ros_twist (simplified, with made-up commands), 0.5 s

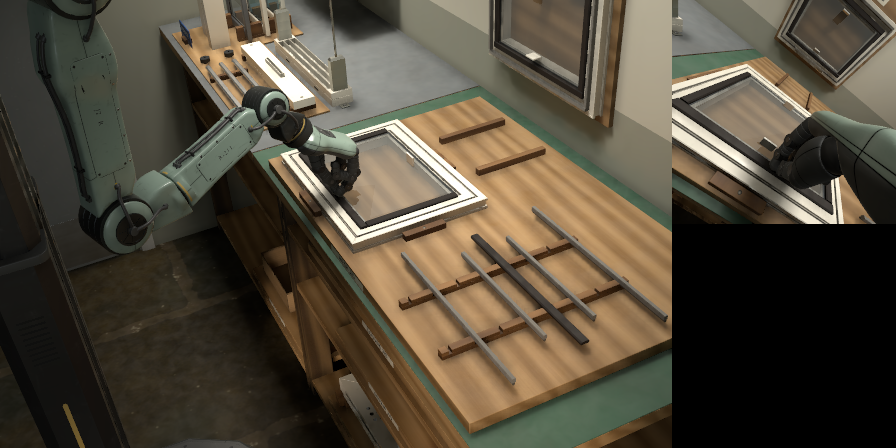R 487 132 77, 0 0 -100, 100 2 0, 0, tips 20 57 146, 33 57 148, 7 60 148, -13 50 70. Base. Camera 39 -1225 979, 25 78 -57, 92 -37 -10

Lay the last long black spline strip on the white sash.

twist: {linear: {x: 0.054, y: -0.127, z: 0.050}, angular: {x: 0.00, y: -0.19, z: 0.01}}
gripper: {position: 0.023}
thumb: {thumb_x: -0.012, thumb_y: -0.112, thumb_z: 0.046}
index: {index_x: 0.013, index_y: 0.070, index_z: 0.020}
middle: {middle_x: 0.004, middle_y: 0.069, middle_z: 0.025}
ring: {ring_x: 0.000, ring_y: -0.005, ring_z: 0.021}
cmd_vel: {linear: {x: 0.000, y: 0.000}, angular: {z: 0.000}}
